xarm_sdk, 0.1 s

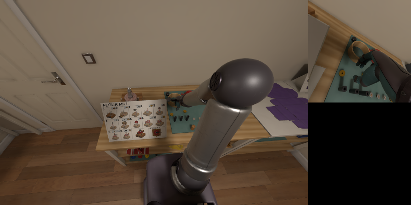R 495 -66 131, 1 4 -100, 98 -18 0, 30, tips 15 25 125, 24 69 126, 6 70 126, -10 40 66, -21 39 60. Base. Camera 19 147 759, 65 -5 -76, -8 -100 0
arm.set_servo_cartesian([494.6, -66.0, 131.4, 179.8, -2.2, 79.5])
arm.set_gripper_position(265)
arm.move_thumb(15.1, 24.5, 124.8)
arm.move_index(23.6, 69.0, 125.8)
arm.move_middle(6.4, 69.9, 125.7)
arm.move_ring(-9.7, 40.3, 66.0)
arm.move_little(-20.8, 38.7, 59.7)
base.move(0.0, 0.0, 0.0)

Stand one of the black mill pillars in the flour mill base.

arm.set_servo_cartesian([446.5, -100.7, 112.9, 180.1, -0.2, 78.0])
arm.set_gripper_position(263)
arm.move_thumb(15.2, 24.7, 124.8)
arm.move_index(23.6, 68.9, 125.9)
arm.move_middle(6.3, 69.6, 126.0)
arm.move_ring(-9.8, 40.7, 66.0)
arm.move_little(-20.5, 38.8, 59.7)
base.move(0.0, 0.1, 0.0)
